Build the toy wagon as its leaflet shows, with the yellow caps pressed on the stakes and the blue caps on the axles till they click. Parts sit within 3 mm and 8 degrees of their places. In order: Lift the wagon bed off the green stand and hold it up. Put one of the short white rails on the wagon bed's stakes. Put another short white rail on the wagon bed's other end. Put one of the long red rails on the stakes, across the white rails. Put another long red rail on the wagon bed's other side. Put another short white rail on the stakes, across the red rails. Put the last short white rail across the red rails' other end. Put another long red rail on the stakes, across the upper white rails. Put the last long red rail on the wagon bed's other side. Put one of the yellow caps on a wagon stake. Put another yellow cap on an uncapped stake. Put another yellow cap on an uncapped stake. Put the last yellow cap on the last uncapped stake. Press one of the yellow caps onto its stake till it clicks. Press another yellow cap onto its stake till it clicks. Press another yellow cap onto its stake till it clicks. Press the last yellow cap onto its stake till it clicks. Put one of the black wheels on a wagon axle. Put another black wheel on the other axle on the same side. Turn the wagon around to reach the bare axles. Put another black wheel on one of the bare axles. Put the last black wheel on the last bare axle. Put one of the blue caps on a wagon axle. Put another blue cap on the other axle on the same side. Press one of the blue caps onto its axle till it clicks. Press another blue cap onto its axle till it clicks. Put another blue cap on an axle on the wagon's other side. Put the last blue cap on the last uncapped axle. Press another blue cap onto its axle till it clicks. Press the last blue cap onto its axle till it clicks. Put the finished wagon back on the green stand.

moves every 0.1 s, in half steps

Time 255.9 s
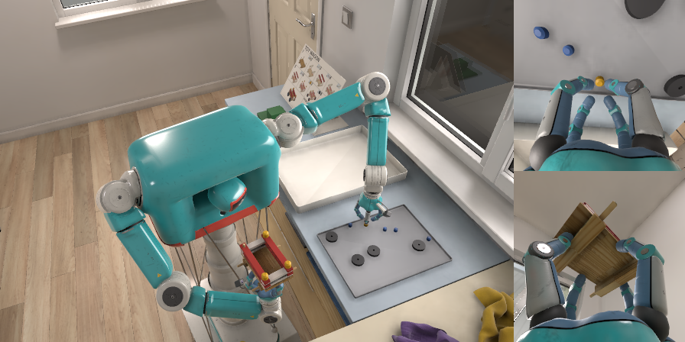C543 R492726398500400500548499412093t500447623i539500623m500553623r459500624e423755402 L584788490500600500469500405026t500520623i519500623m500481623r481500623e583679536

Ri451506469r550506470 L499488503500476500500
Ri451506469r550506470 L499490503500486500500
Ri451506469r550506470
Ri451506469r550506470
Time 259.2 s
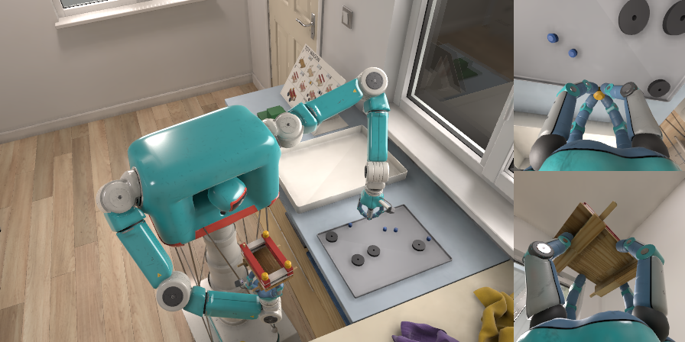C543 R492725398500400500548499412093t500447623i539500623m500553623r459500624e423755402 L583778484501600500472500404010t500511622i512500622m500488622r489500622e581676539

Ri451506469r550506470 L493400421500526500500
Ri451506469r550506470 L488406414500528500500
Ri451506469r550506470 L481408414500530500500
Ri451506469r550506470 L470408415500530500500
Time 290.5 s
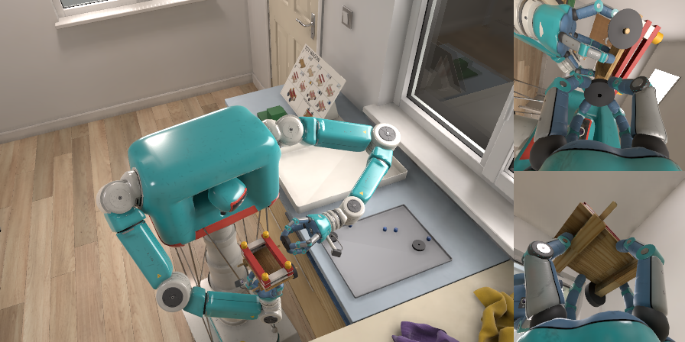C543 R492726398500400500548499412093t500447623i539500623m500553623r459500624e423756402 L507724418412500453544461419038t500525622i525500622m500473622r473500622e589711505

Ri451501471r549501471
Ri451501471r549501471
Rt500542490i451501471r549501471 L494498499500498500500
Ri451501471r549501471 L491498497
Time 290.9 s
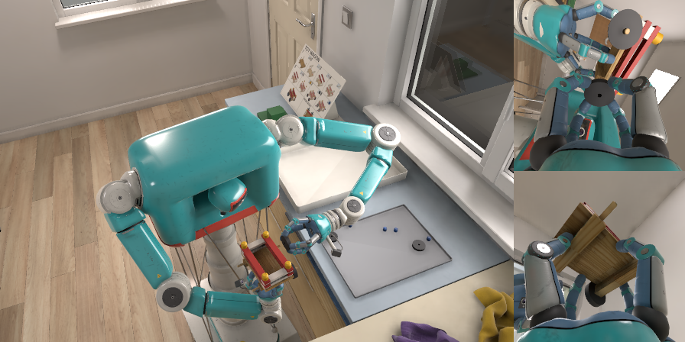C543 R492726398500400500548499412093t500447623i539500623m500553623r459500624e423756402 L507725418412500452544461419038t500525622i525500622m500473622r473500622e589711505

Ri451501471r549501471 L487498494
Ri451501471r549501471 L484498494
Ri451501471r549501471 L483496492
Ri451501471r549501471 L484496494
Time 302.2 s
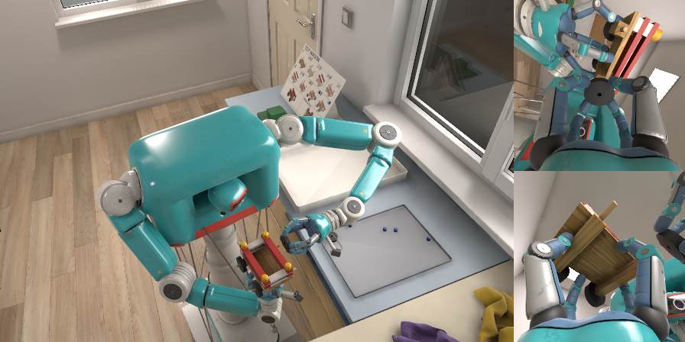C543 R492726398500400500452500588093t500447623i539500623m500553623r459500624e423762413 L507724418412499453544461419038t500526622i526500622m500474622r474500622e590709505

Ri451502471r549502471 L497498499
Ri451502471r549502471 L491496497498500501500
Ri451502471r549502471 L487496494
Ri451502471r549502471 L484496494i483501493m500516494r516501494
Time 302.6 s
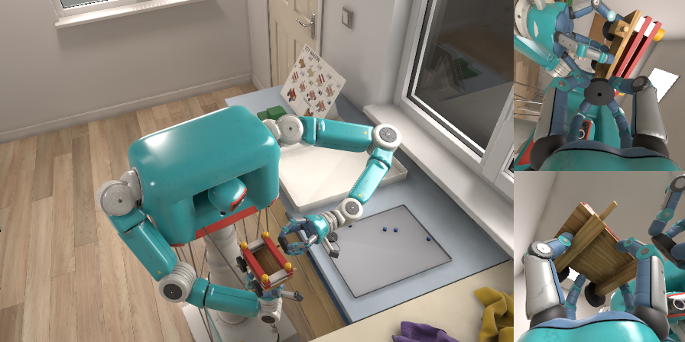C543 R492726398500400500452500588093t500447623i539500623m500553623r459500624e423762413 L505724417412498453544461419038t500526622i526500622m500474622r474500622e590710503

Ri451502471r549502471 L483496492
Ri451502471r549502471 L483498492
Ri451502471r549502471 L487498494
Ri451502471r549502471
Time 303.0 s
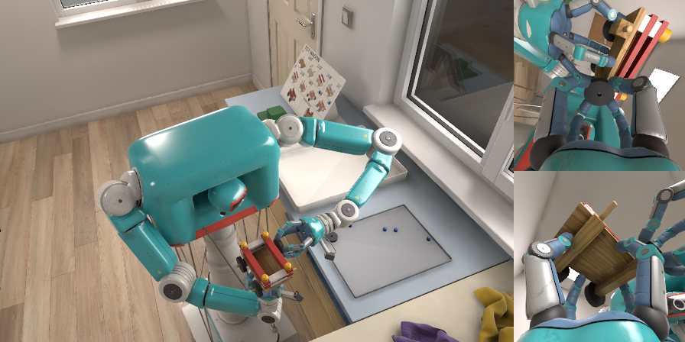C543 R492726398500400500452500588093t500447623i539500623m500553623r459500624e423762413 L502724416412499453544461419038t500526622i526500622m500474622r474500622e589711500

Ri451502471r549502471
Ri451502471r549502471
Ri451502471r549502471
Ri451502471r549502471 L492498498
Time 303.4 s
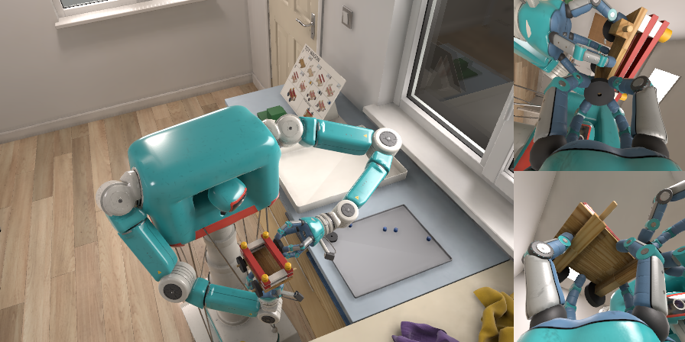C543 R492726398500400500452500588093t500447623i539500623m500553623r459500624e423762413 L502724416412499453544461419038t500526622i526500622m500474622r474500622e589711500

Ri451502471r549502471 L481498493
Ri451502471r549502471 L480496492
Ri451502471r549502471 L489496495t500488495i483501493r516501494
Ri451502471r549502471 Li483501493r516501494
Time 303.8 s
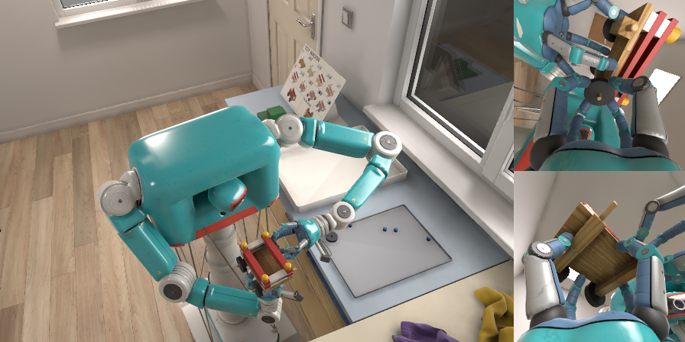C543 R492726398500400500452500588093t500447623i539500623m500553623r459500624e423762413 L499724414412499453544461419038t500526622i526500622m500474622r474500622e588713497

Ri451502471r549502471 Li483501493r516501494
Ri451502471r549502471 Li483501493r516501494
Ri451502471r549502471 Li483501493r516501494
Ri451502471r549502471 L498498501t500494498i491501497m500509497r509501497
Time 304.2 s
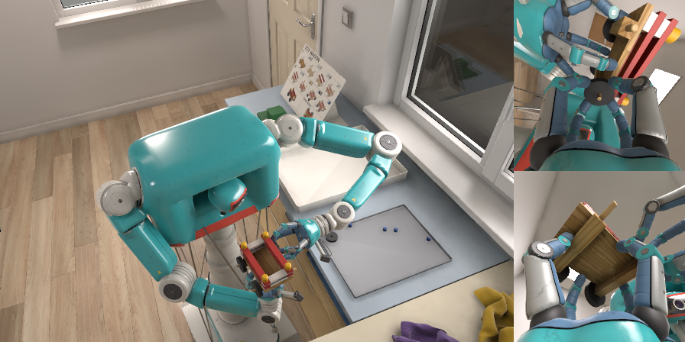C543 R492726398500400500452500588093t500447623i539500623m500553623r459500624e423762413 L499724414412499453544461419038t500526622i526500622m500474622r474500622e588713497

Ri451502471r549502471 Lt500501500i499500500m500501500r501500500
Ri451502471r549502471 Lt500502500i501500500m500499500r499500500
Ri451502471r549502471 Lt500502500i503500500m500497500r497500500
Ri451502471r549502471 L501498502t500503500i504500500m500496500r496500500
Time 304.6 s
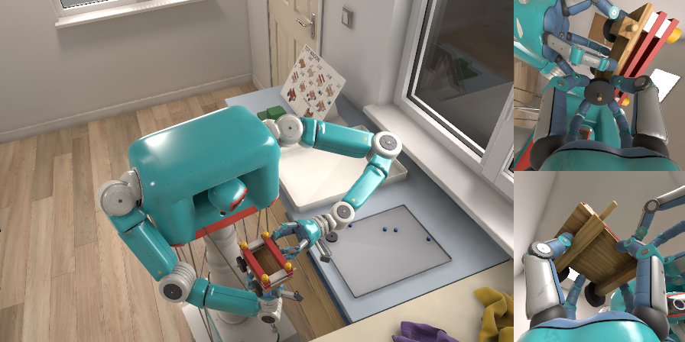C543 R492726398500400500452500588093t500447623i539500623m500553623r459500624e423762413 L499724414412499453544461419043t500528622i528500622m500472622r472500623e588713497

Ri451502471r549502471 L502498503t500505500i506500500m500494500r494500500
Ri451502471r549502471 L511498509t500505500
Ri451502471r549502471 L529498519r496500500
Ri451502471r549502471 L541498526t500502501i502500501m500498501
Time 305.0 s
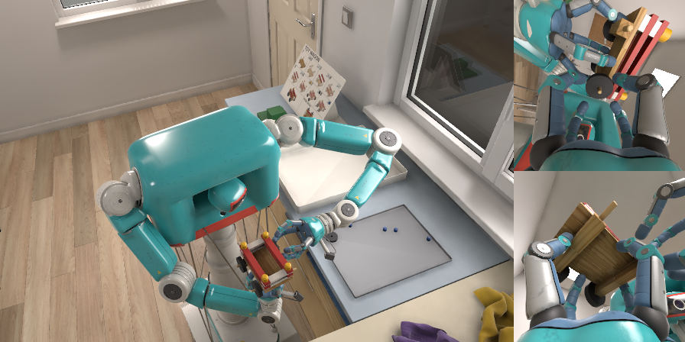C543 R492726398500400500452500588093t500447623i539500623m500553623r459500624e423762413 L503724416412499453544461419053t500533623i533500623m500467622r466500623e589712500

Ri451502471r549502471 L543498524
Ri451502471r549502471 L531498518
Ri451502471r549502471 L514498510m500499500
Ri451502471r549502471
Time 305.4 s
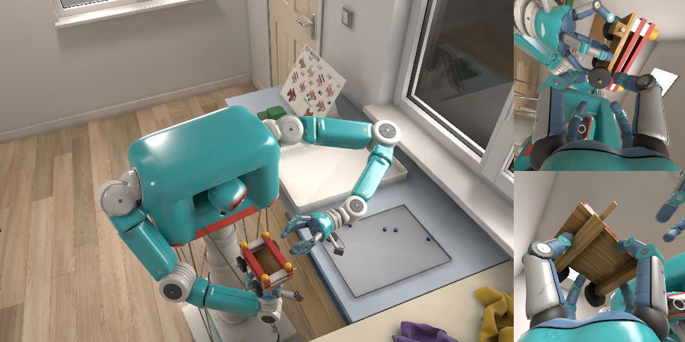C543 R492726398500400500452500588093t500447623i539500623m500553623r459500624e423762413 L509724420412499453544461419055t500534623i534500623m500466623r466500623e590709507

Ri451502471r549502471 L498496501
Ri451502471r549502471
Ri451502471r549502471
Ri451502471r549502471 L498496501
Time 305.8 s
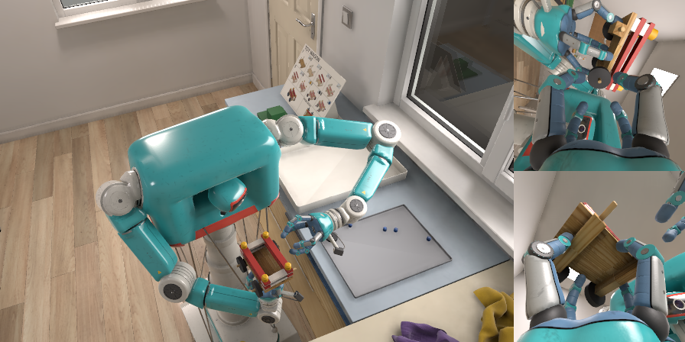C543 R492726398500400500452500588093t500447623i539500623m500553623r459500624e423762413 L509724419412499453544461419056t500534623i534500623m500465623r466500623e590709507

R498486501i451502471r549502471e501488497 L498488501e498500504
R498470501i451502471r549502471e502470499 L498470501e494498509
R499454503i451502471r549502471e502456499 L499456503e493492512
R499446503i451502471r549502471e500456500 L499450503e492486510
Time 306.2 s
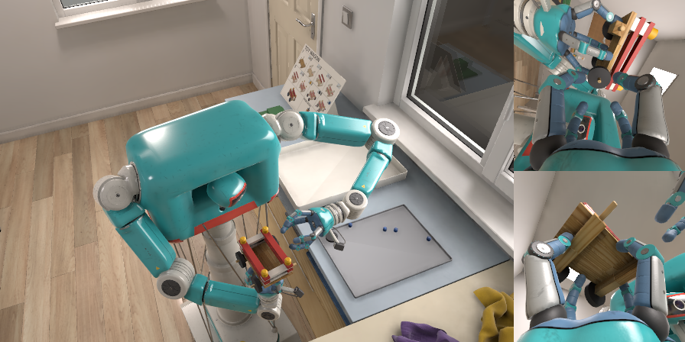C543 R492719398500400500452500588093t500447623i539500623m500553623r459500624e423756413 L509717420412499453544460419056t500534623i534500623m500465623r466500623e589708508

R499446503i451502471r549502471e499458498 L500450500e494484509
R498454501i451502471r549502471e500458500 L500454500e493484507
R498466501i451502471r549503471e504458502 L498466501e490490507
Ri451503471r549503471 Le492504506
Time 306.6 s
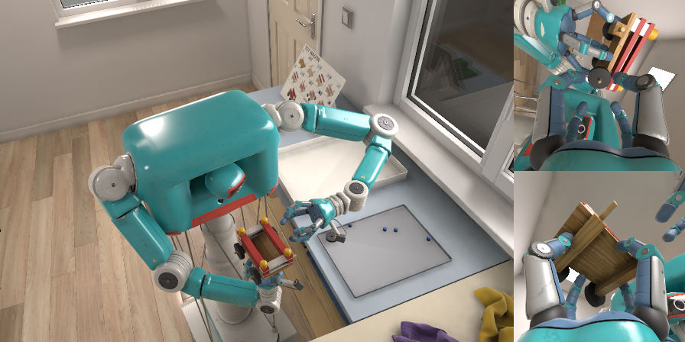C543 R492710398500400500452500588093t500447623i539500623m500553623r459500624e423747413 L509709419412499453544460419056t500534623i534500623m500465623r466500623e587704510

Ri451503471r549503471
Ri451503471r549503471
Ri451503471r549503471
Ri451503471r549503471
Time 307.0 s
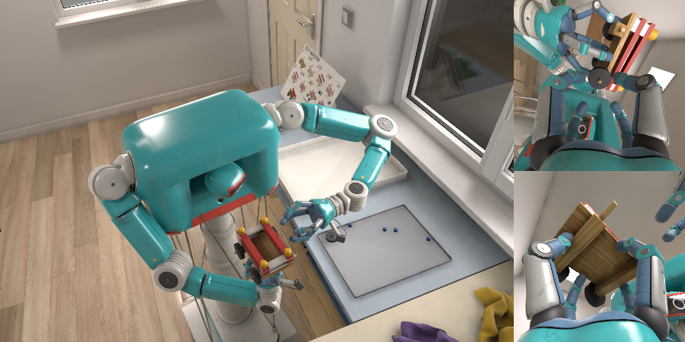C543 R492711398500400500452500588093t500447623i539500623m500553623r459500624e423746413 L509709419412498453544461419056t500534623i534500623m500465623r466500623e587705510

Ri451503471r549503471
Ri451503471r549503471
Ri451503471r549503471
Ri451503471r549503471
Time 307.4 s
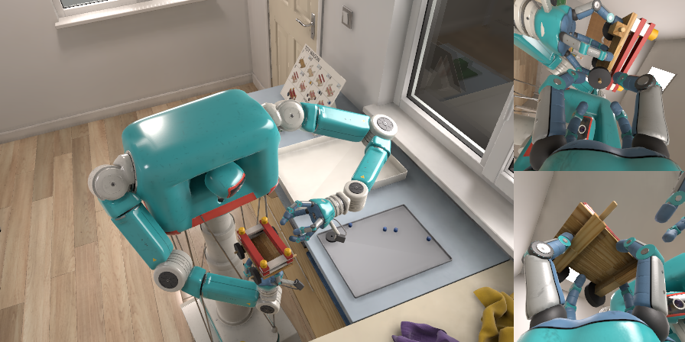C543 R492711398500400500452500588093t500447623i539500623m500553623r459500624e423746413 L509709419412498453544461419056t500534623i534500623m500465623r466500623e587705510

Ri451503471r549503471
Ri451503471r549503471 Lm500501500
Ri451503471r549503471 L514498510
Ri451503471r549503471 L537498523
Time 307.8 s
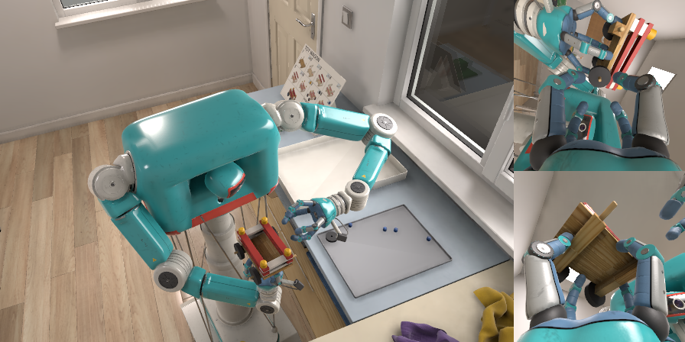C543 R492711398500400500452500588093t500447623i539500623m500553623r459500624e423746413 L511709421412499453544461419055t500534623i534500623m500466623r466500623e587705511

Ri451503471r549503471 L555508536503502493500
Ri451503471r549503471 L563526544505504482500
Ri451503471r549503471 L550548546507510467500
Ri451503471r549503471 L529568543509514453500
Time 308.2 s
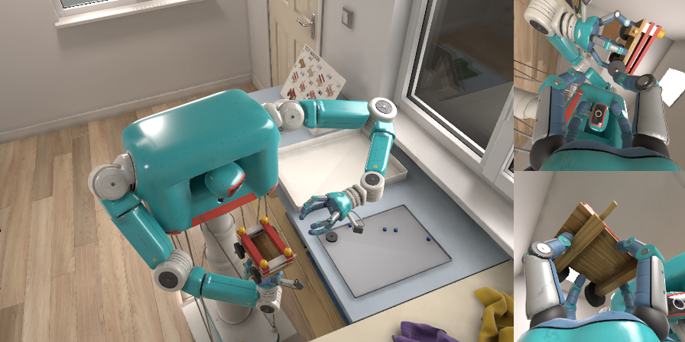C543 R492710399500400500452500588093t500447623i539500623m500553623r459500624e423746413 L522718430411516457533457416055t500534623i534500623m500466623r466500623e588697521

Ri451503471r549503471 L516580542511516445500
Ri451503471r549503471 L516586549513518441500
Ri451503471r549503471 L519588557513518441500
Ri451503471r549503471 L525588563513518441500
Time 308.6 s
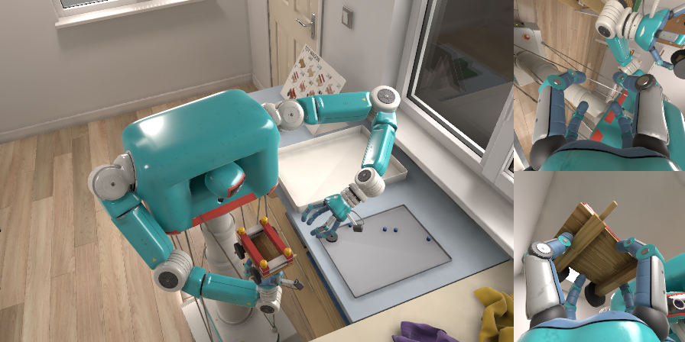C543 R492711398500400500452500588093t500447623i539500623m500553623r459500624e423746413 L527738441423557472502458409055t500534623i534500623m500466623r466500623e589686522

Ri451503471r549503471 L535588563513516441500
Ri451503471r549503471 L547586560511516440500
Ri451503471r549503471 L554584560511518440500
Ri451503471r549503471 L557582563513518441500
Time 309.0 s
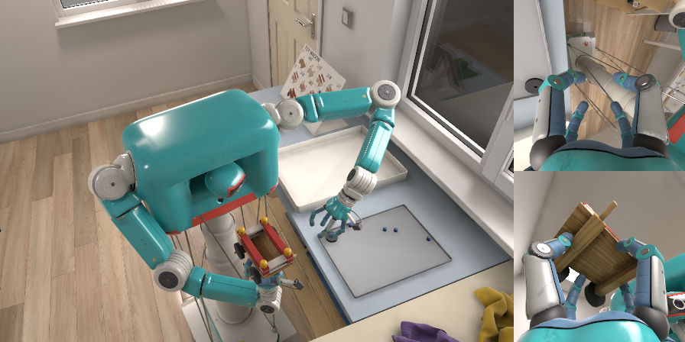C543 R492711398500400500452500588093t500447623i539500623m500553623r459500624e423746413 L538759455452587486474471408055t500534623i534500623m500466623r466500623e589682523

Ri451503471r549503471 L553580573513518441500
Ri451503471r549503471 L544576581513518441500
Ri451503471r549503471 L536574579511516445500
Ri451503471r549503471 L525574567508514454500
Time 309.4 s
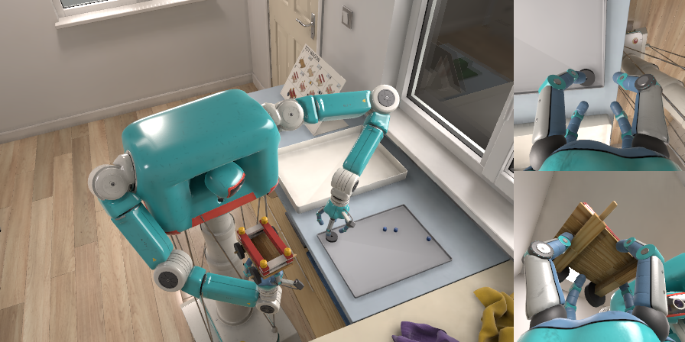C543 R492710399500400500452500588093t500447623i539500623m500553623r459500624e423746413 L548776472490599498456494410055t500534623i534500623m500466623r466500623e589685524

Ri451503471r549503471 L517570547505508468500
Ri451503471r549503471 L508560523502504484500
Ri451503471r549503471 L503540508
Ri451503471r549503471 L499516503
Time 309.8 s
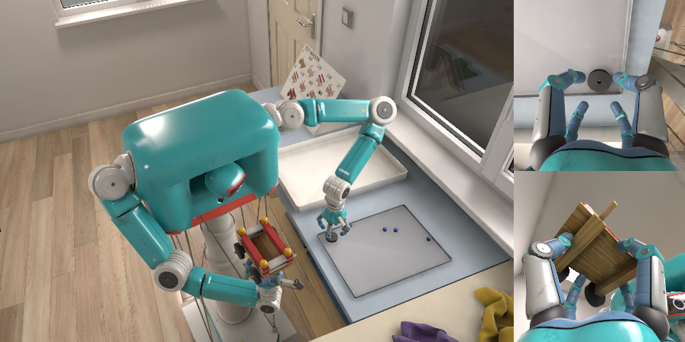C543 R492710398500400500452500588093t500447623i539500623m500553623r459500624e423746413 L549788476500600500453500412055t500534623i534500623m500466623r466500623e588695524

Ri451503471r549503471
Ri451503471r549503471
Ri451503471r549503471
Ri451503471r549503471
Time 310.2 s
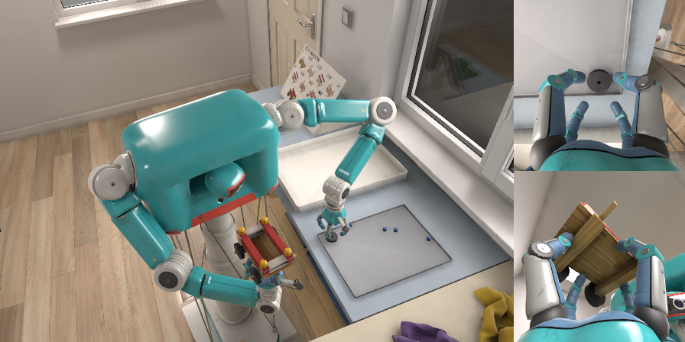C543 R492710398500400500452500588093t500447623i539500623m500553623r459500624e423746413 L549788476500600500453500412055t500534623i534500623m500466623r466500623e588695524

Ri451503471r549503471
Ri451503471r549503471 L500496500
Ri451503471r549503471
Ri451503471r549503471
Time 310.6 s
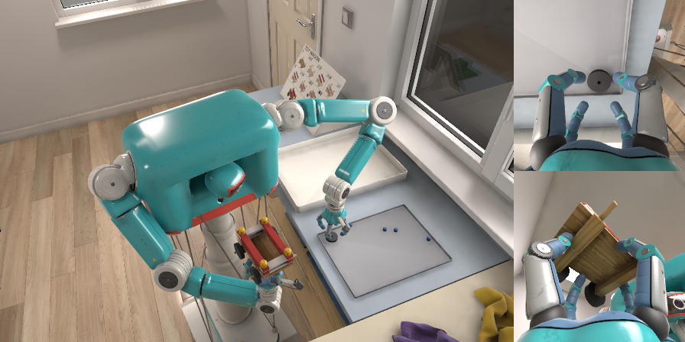C543 R492710398500400500452500588093t500447623i539500623m500553623r459500624e423746413 L549787476500600500453500412055t500534623i534500623m500466623r466500623e588695524

Ri451503471r549503471 L500498500
Ri451503471r549503471
Ri451503471r549503471
Ri451503471r549503471 L499500503t500494500i494500500m500505500r504500501
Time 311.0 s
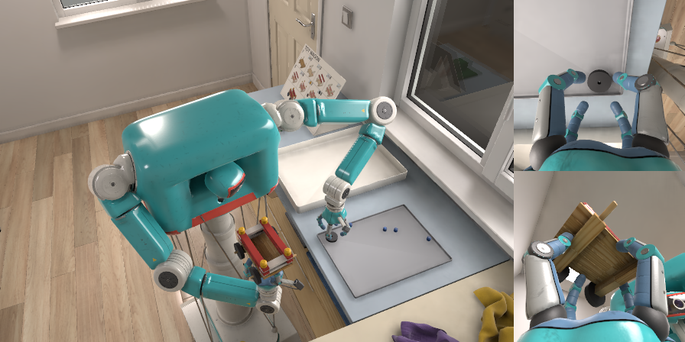C543 R492710398500400500452500588093t500447623i539500623m500553623r459500624e423746413 L550787476500600500453500412055t500534623i534500623m500466623r466500623e588695524

Ri451503471r549503471 L499508503t500487500i487500500m500512500r511500501
Ri451503471r549503471 L498516504t500487500i487500500m500512500r511500500
Ri451503471r549503471 L499518506t500487500i487500500m500512500r513500500
Ri451503471r549503471 L499516506t500487500i486500500m500513500r513500500
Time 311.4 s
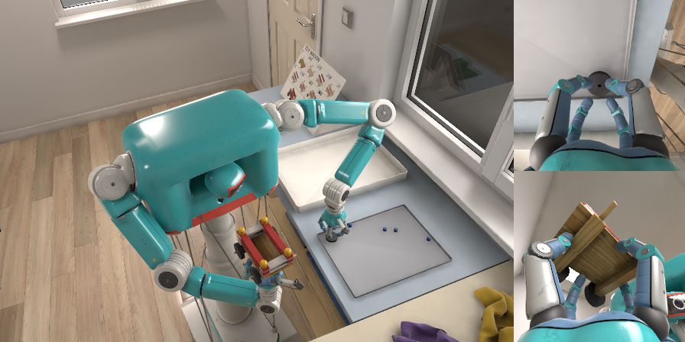C543 R492710398500400500452500588093t500447623i539500623m500553623r459500624e423746413 L550791477500600500453500412027t500519624i520500624m500478623r478500624e587697524

Ri451503471r549503471 L499512503i488500500m500513500r513500500
Ri451503471r549503471 L498510501i493500499m500506499r507500499
Ri451503471r549503471 L498510501t500497499i495500499m500506499r507500499
Ri451503471r549503471 L498508501t500496498i494500497m500505498r505500498
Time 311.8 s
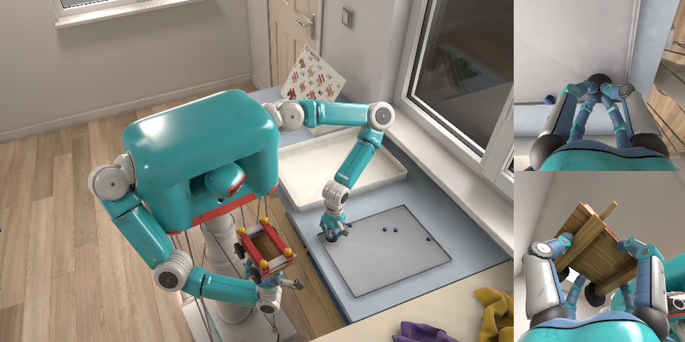C543 R492710398500400500452500588093t500447623i539500623m500553623r459500624e423746413 L549794477500600500453500412009t500511623i511500623m500488623r488500623e587699524

Ri451503471r549503471 Lt500492496i488500494m500511495r511500495
Ri451503471r549503471 Lt500498499i496500499m500503499r503500499
Ri451503471r549503471 Lt500495497i492500496m500508496r508500496
Ri451503471r549503471 Lt500502501i502500501m500497501r497500501
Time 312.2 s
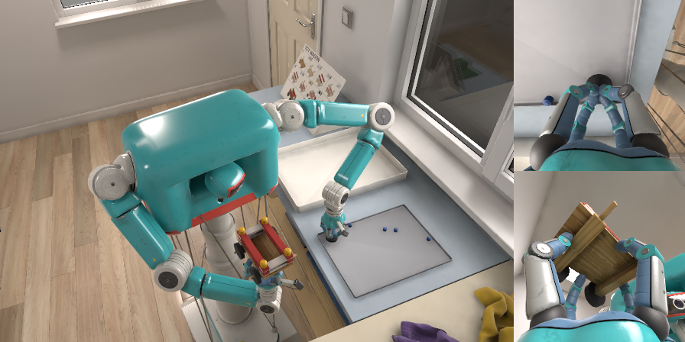C543 R492710398500400500452500588093t500447623i539500623m500553623r459500624e423746413 L549794477500600500453500412002t500508622i507500622m500492622r492500621e587700524

Ri451503471r549503471 L501498502m500498501r499500501
Ri451503471r549503471 Li503500501
Ri451503471r549503471 Lm500500501r500500501
Ri451503471r549503471 L498500501
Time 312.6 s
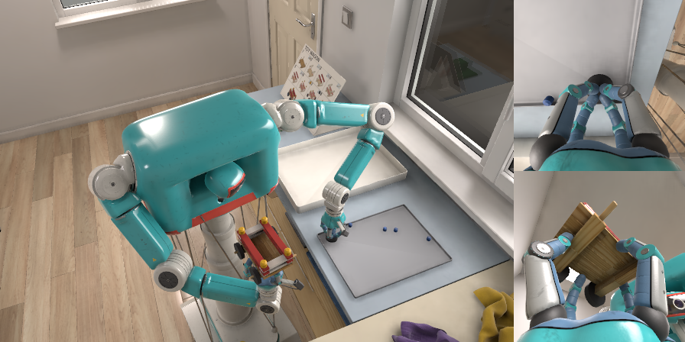C543 R492710398500400500452500588093t500447623i539500623m500553623r459500624e423746413 L549794477500600500453500412006t500509623i510500623m500490623r490500623e587700524

Ri451503471r549503471
Ri451503471r549503471 L500500500
Ri451503471r549503471 L504500495
Ri451503471r549503471 L508500490
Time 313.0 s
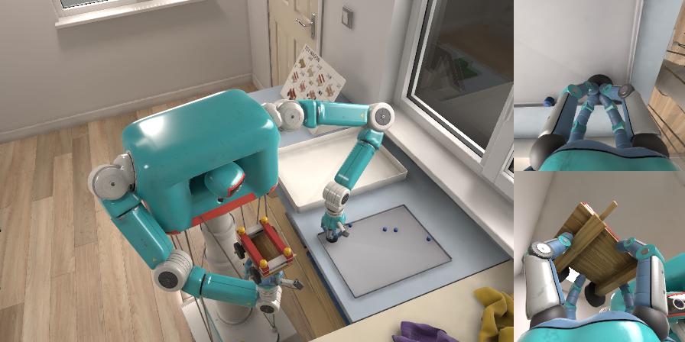C543 R492710399500400500452500588093t500447623i539500623m500553623r459500624e423746413 L550794476500600500453500412005t500509623i510500623m500491623r491500623e587700524

Ri451503471r549503471 L508500487
Ri451503471r549503471 L509500489
Ri451503471r549503471 L507500493r499500500
Ri451503471r549503471
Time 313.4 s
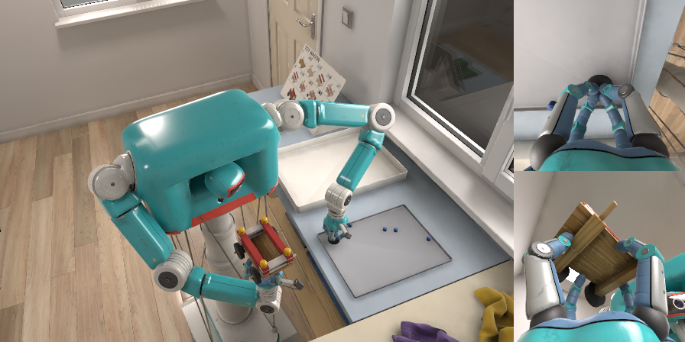C543 R492710398500400500452500588093t500447623i539500623m500553623r459500624e423746413 L551794475500600500453500412005t500509623i510500623m500491623r491500623e587700523

Ri451503471r549503471 Lm500499501r499500501
Ri451503471r549503471 Lt500501501
Ri451503471r549503471 L500496500t500507501i506500501m500493501r494500501
Ri451503471r549503471 L500482500500494500500t500516500i514500500m500482500r483500500
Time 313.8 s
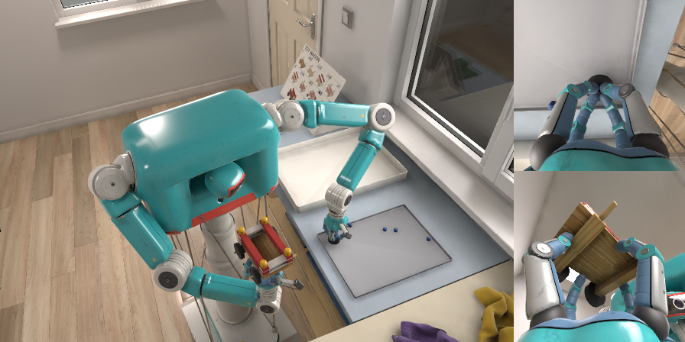C543 R492711398500400500452500588093t500447623i539500623m500553623r459500624e423746413 L551794474500600500454500411011t500513624i512500623m500488623r488500623e587700523

Ri451503471r549503471 L499468498500488500500t500523499i521500500m500476499r475500499
Ri451503471r549503471 L499468498500478500500t500519500i520500500m500479500r479500500
Ri451503471r549503471 L498478501500468500500t500511500m500487500r487500500
Ri451503471r549503471 L498486501500470500500
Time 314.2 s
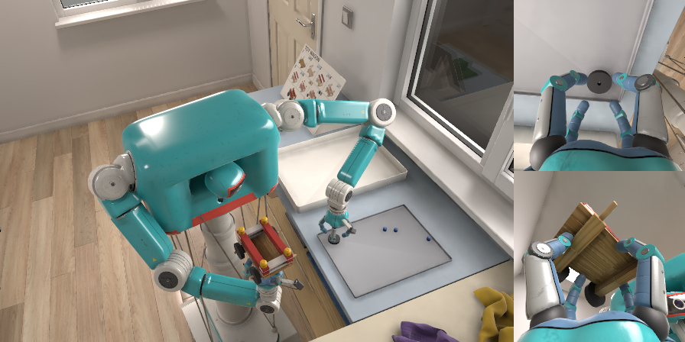C543 R492710398500400500452500588093t500447623i539500623m500553623r459500624e423746413 L551789474500600500471500404054t500534623i532500623m500467623r467500623e587697524

Ri451503471r549503471 L498490501500478500500m500498500
Ri451503471r549503471
Ri451503471r549503471
Ri451503471r549503471
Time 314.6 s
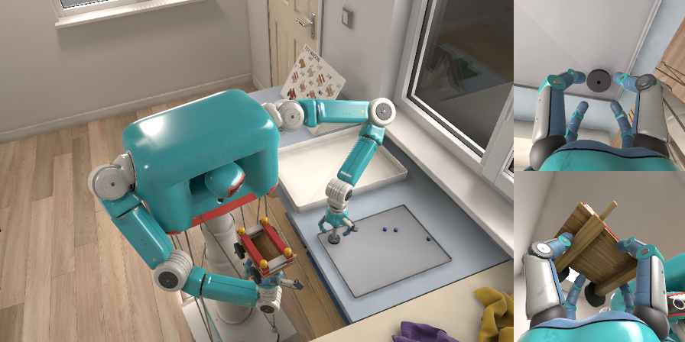C543 R492710398500400500452500588093t500447623i539500623m500553623r459500624e423746413 L551788474500600500477500403055t500534623i534500623m500466623r466500623e587697525

Ri451503471r549503471
Ri451503471r549503471
Ri451503471r549503471
Ri451503471r549503471
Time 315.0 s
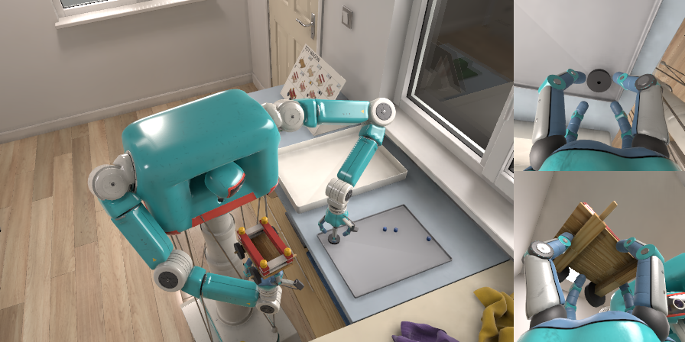C543 R492710398500400500452500588093t500447623i539500623m500553623r459500624e423746413 L551788474500600500477500403055t500534623i534500623m500466623r466500623e587697525

Ri451503471r549503471 L499508503
Ri451503471r549503471 L499524503
Ri451503471r549503471 L499532503
Ri451503471r549503471 L499528503
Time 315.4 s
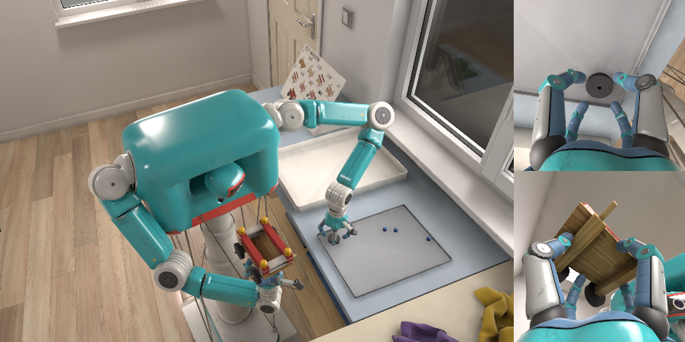C543 R492710398500400500452500588093t500447623i539500623m500553623r459500624e423746413 L551793474500600500477500403055t500534623i534500623m500466623r466500623e587700524

Ri451503471r549503471 L499520503
Ri451503471r549503471 L498518501
Ri451503471r549503471 L498512501
Ri451503471r549503471 L500504500
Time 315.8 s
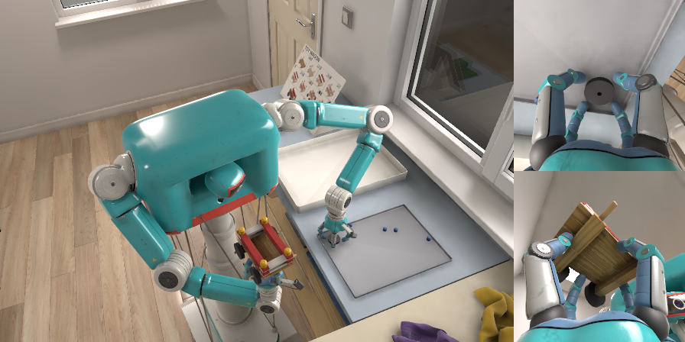C543 R492710398500400500452500588093t500447623i539500623m500553623r459500624e423746413 L551797475500600500477500403055t500534623i534500623m500466623r466500623e586703524

Ri451503471r549503471
Ri451503471r549503471
Ri451503471r549503471 Lt500499500i499500500m500501500r501500500
Ri451503471r549503471 Lt500495500i495500500m500505500r505500500
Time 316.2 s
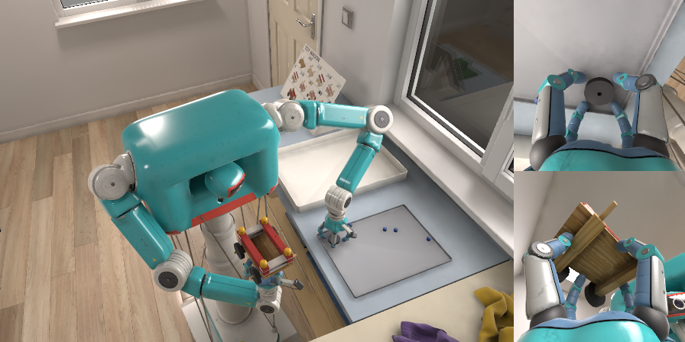C543 R492710398500400500452500588093t500447623i539500623m500553623r459500624e423746413 L551797475500600500477500403054t500534623i534500623m500466623r465500623e586703524

Ri451503471r549503471
Ri451503471r549503471 Lt500495500i495500500m500505500
Ri451503471r549503471 Lt500495500i495500500m500505500r505500500
Ri451503471r549503471 Lr505500500
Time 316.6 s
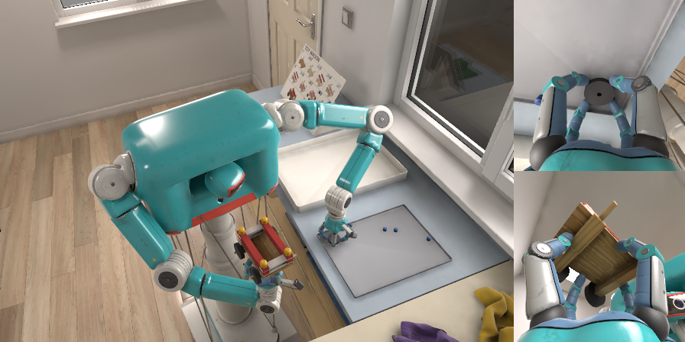C543 R492710398500400500452500588093t500447623i539500623m500553623r459500624e423746413 L551797474500600500477500403042t500527623i528500623m500471623r471500623e586703524

Ri451503471r549503471 Lt500498500r502500500
Ri451503471r549503471 Lt500493498i491500497m500510497r509500498
Ri451503471r549503471 Lt500488495i483500493m500517493r515500494
Ri451503471r549503471 Lt500486494i481500492m500520492r519500492
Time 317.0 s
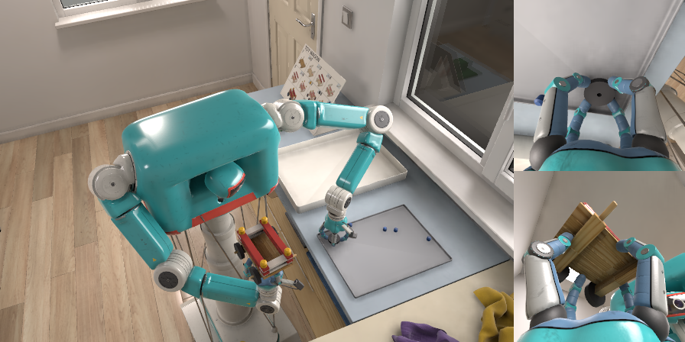C543 R492710398500400500452500588093t500447623i539500623m500553623r459500624e423746413 L551797474500600500477500403038t500525623i525500622m500474623r474500623e586703524

Ri451503471r549503471 Lt500488495i484500493m500517493r516500493
Ri451503471r549503471 L498482501t500489496i485500494r515500494
Ri451503471r549503471 L497456499t500489495i484500493m500517493r516500494
Ri451503471r549503471 L499428484495500503500i483500493m500518493
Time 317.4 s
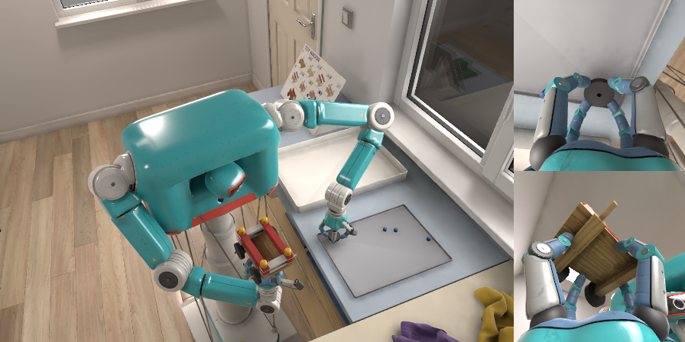C543 R492710398500400500452500588093t500447623i539500623m500553623r459500624e423746413 L551791474499600500477500403038t500525623i525500622m500474622r474500622e587700524

Ri451503471r549503471 L494408463489502509500e511438495
Ri451503471r549503471 L490408435483506518500t500488495r517500493
Ri451503471r549503471 L485424412477508527500m500519492
Ri451503471r549503471 L481434400472510533500
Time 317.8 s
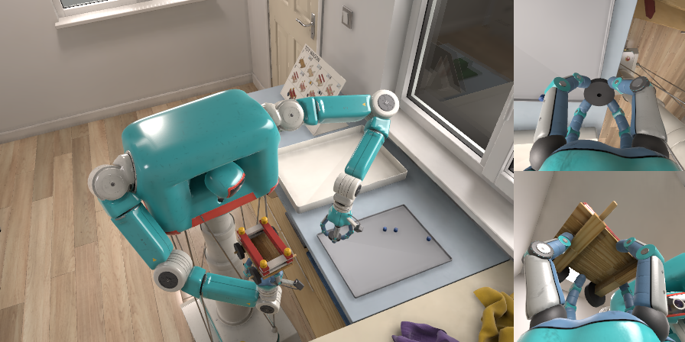C543 R492710398500400500452500588093t500447623i539500623m500553623r459500624e423746413 L548773458483598486474482405038t500525622i525500622m500474622r474500622e589689523

Ri451503471r549503471 L480436398470510534500i482500493
Ri451503471r549503471 L475432401470510534500
Ri451503471r549503471 L470428405468510535500
Ri451503471r549503471 L465424411467510537500
